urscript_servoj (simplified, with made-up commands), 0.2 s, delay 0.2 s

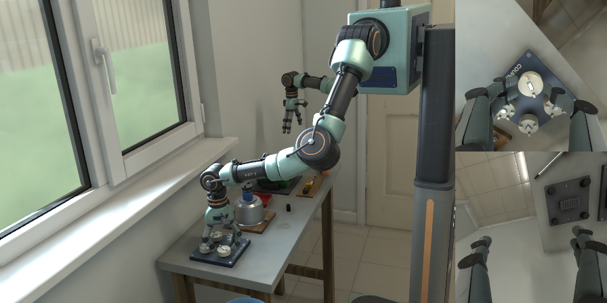R joints 38 15 58 12 -97 -98, 598 -367 164, 0 0 -100, 0 100 0, 126, tips 0 -75 146, 12 74 147, -12 74 147. L joints 1 40 71 42 -77 -141, 398 528 45, 0 0 -100, 63 78 0, 39, tips 0 28 145, 12 -28 146, -12 -27 146. Torso joints 869. Base. Camera -322 1400 745, 57 -75 -33, -81 -57 -10
right: servoj([0.6561, 0.2562, 1.0210, 0.2024, -1.6905, -1.7045])
right: rq_move(0)
right: set_thumb([0.000, -0.075, 0.146])
right: set_index([0.012, 0.074, 0.147])
right: set_middle([-0.012, 0.074, 0.147])
left: servoj([0.0157, 0.7010, 1.2478, 0.7256, -1.3389, -2.4626])
left: rq_move(177)
left: set_thumb([0.000, 0.028, 0.145])
left: set_index([0.012, -0.028, 0.146])
left: set_middle([-0.012, -0.027, 0.146])
set_torso([0.869])
set_base([0.000, 0.000, 0.0000])

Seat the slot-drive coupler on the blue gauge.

right: servoj([0.6558, 0.2565, 1.0203, 0.2029, -1.6894, -1.7048])
left: servoj([-0.1094, 0.7995, 1.5112, 0.8064, -1.4182, -2.2935])
left: rq_move(145)
left: set_thumb([0.000, 0.036, 0.145])
left: set_index([0.012, -0.036, 0.146])
left: set_middle([-0.012, -0.036, 0.146])
set_base([0.000, 0.000, 0.0003])
